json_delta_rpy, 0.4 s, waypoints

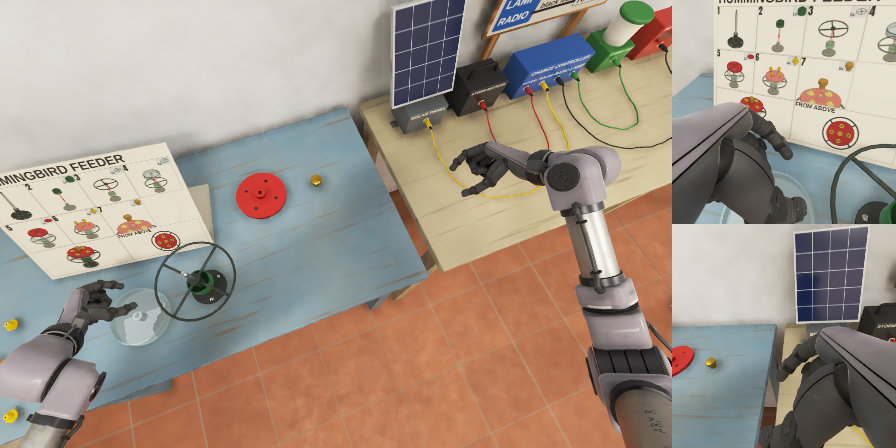R 521 -331 228, -9 62 -78, 99 0 -11, 32, tips 15 14 125, 23 78 126, 5 44 74, -11 40 66, -27 38 59. L 391 437 129, 26 -43 -87, -74 -66 11, 26, tips 15 -19 124, 23 -75 125, 5 -44 75, -11 -40 66, -27 -38 60. Base. Camera 215 -8 855, 36 -5 -93, -15 -99 0

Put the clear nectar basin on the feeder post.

{"right": {"position": {"x": 0.2, "y": 0.6, "z": -0.2}, "thumb": {"thumb_x": 0.1, "thumb_y": -0.6, "thumb_z": 0.0}, "index": {"index_x": 0.2, "index_y": -0.1, "index_z": 0.0}, "middle": {"middle_x": 0.0, "middle_y": 0.0, "middle_z": -0.5}, "ring": {"ring_x": -0.3, "ring_y": 0.6, "ring_z": -0.5}, "little": {"little_x": -0.1, "little_y": 0.2, "little_z": 0.0}}, "left": {"position": {"x": -51.1, "y": 43.8, "z": -43.7}, "rotation": {"roll": 3.2, "pitch": 0.7, "yaw": 15.3}, "thumb": {"thumb_x": 0.1, "thumb_y": 0.2, "thumb_z": 0.0}, "index": {"index_x": -0.4, "index_y": -0.1, "index_z": 0.0}, "middle": {"middle_x": 0.0, "middle_y": 0.0, "middle_z": 0.1}, "ring": {"ring_x": 0.0, "ring_y": 0.0, "ring_z": 0.1}, "little": {"little_x": 0.0, "little_y": 0.2, "little_z": 0.6}}, "base": {"forward": 0.0, "left": 0.3, "turn_left": 0.0}}
